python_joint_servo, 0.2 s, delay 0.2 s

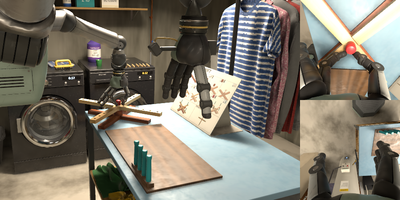R joints -14 133 24 125 -67 36 57, 415 -335 379, 0 0 -100, 0 100 0, 126, tips 0 -75 145, 23 74 147, 0 74 147, -23 74 147. L joints 92 62 -119 64 -65 12 -85, 525 581 90, 1 -1 -100, 100 1 1, 17, tips 0 19 144, 23 -102 130, 0 -16 146, -23 -99 133. Torso joints 799. Base. Camera 82 -922 580, 36 89 -29, 93 -37 2
right.servo_j([-0.243, 2.324, 0.426, 2.179, -1.164, 0.627, 1.001])
right.gripper.move(0.126)
right.move_thumb(0.000, -0.075, 0.145)
right.move_index(0.023, 0.074, 0.147)
right.move_middle(0.000, 0.074, 0.147)
right.move_ring(-0.023, 0.074, 0.147)
left.servo_j([1.609, 1.087, -2.072, 1.124, -1.134, 0.217, -1.481])
left.gripper.move(0.017)
left.move_thumb(0.000, 0.019, 0.144)
left.move_index(0.023, -0.102, 0.130)
left.move_middle(0.000, -0.016, 0.146)
left.move_ring(-0.023, -0.099, 0.133)
torso.move(0.799)
base.move(0.000, 0.000, 0.000)

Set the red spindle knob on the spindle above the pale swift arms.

left.servo_j([1.608, 1.085, -2.075, 1.103, -1.135, 0.227, -1.497])
left.gripper.move(0.035)
left.move_thumb(0.000, 0.027, 0.145)
left.move_index(0.023, -0.102, 0.129)
left.move_middle(0.000, -0.026, 0.146)
left.move_ring(-0.023, -0.102, 0.130)
